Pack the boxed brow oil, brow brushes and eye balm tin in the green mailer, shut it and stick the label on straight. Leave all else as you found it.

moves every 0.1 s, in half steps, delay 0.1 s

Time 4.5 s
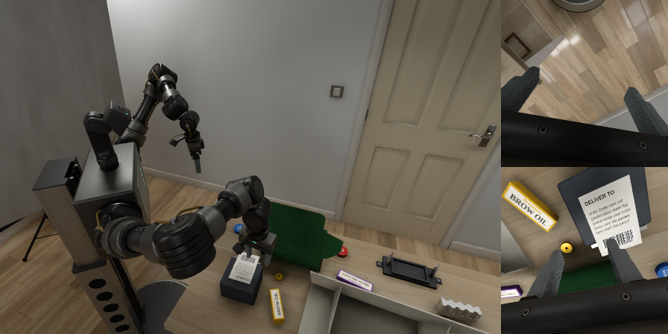C533 R503680391502600505407500538056e465601339 L436663507500600500467500594110e401576558

R490488493502442499500e489496489
R492490492502442499500e489498489
R493492490502442501500e491498489
R493492488504442501500e491498489
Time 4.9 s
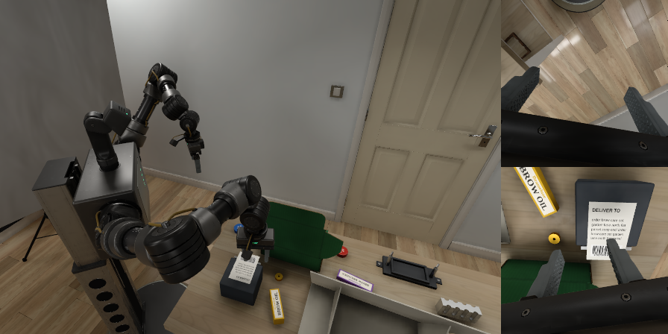C533 R502678389500600507400500502056e463600337 L436663507500600500467500594110e401576558

R495494486504442501500
R496496484504442501500
R498498483502442501500
R502500484502442501500
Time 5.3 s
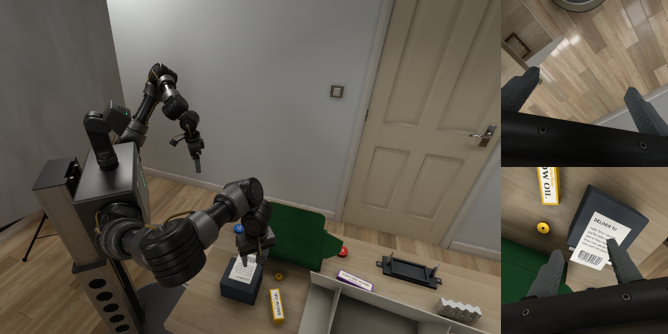C533 R500677386496600509410500456056e461600335 L436663507500600500467500594110e401576558

R504502485501442502500
R506504485503442503500e503490513
R508504486503442503500
R508504488501442502500
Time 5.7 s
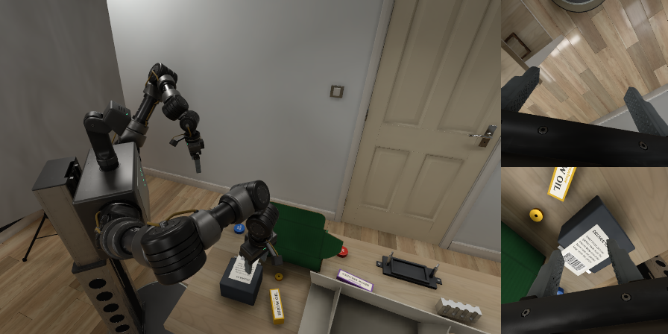C533 R501678383491599508431500427056e461599336 L436663507500600500467500594110e401576558

R508506488501440502500
R510506488501442502500
R510508488499442502500
R510508488499442502500
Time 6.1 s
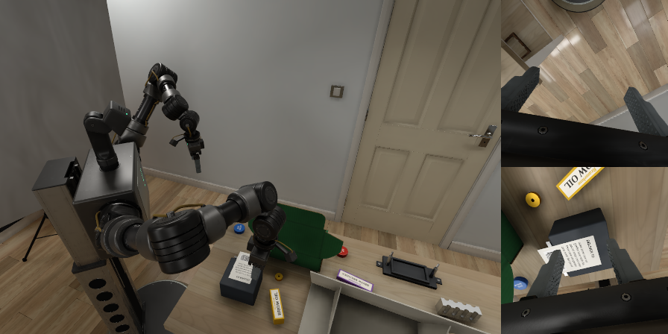C533 R504679380486599504472500404056e464597341 L436663507500600500467500594110e401576558

R510508488499440504500
R510508488501442504500
R511510489499442502500
R511510489499442502500
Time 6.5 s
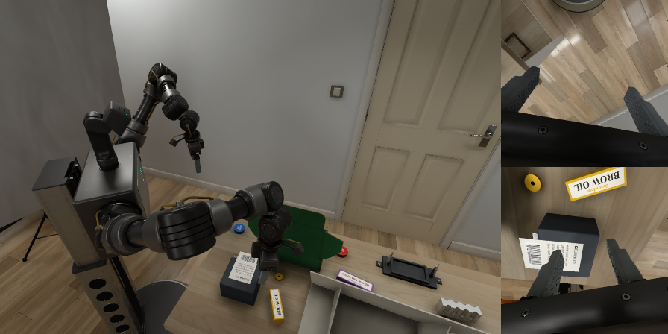C533 R505681378483599498509500400056e466596346 L436663507500600500467500594110e401576558

R514512487499442504500
R514512487499442504500
R516512488498442501500
R516514488498442501500
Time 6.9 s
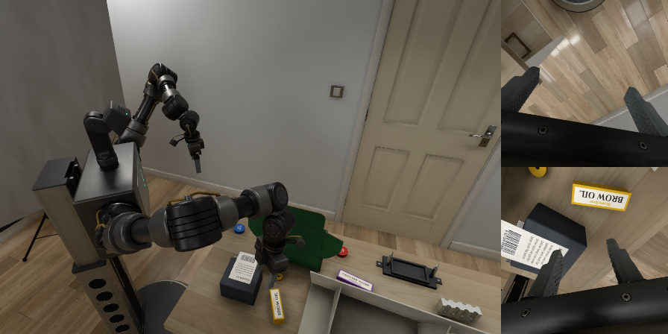C533 R508683375483598490549500413056e469596350 L436663507500600500467500594110e401576558

R516514488498442501500
R516514488498440501500
R518514488498442501500
R518516488496442501500
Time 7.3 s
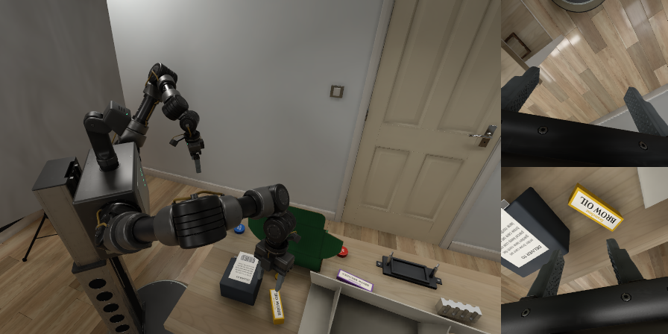C533 R512687372489598481583499445056e471598353 L436663507500600500467500594110e401576558

R518516488496442501500
R517516490497442503500
R519520491497444503500
R520526489498444501500
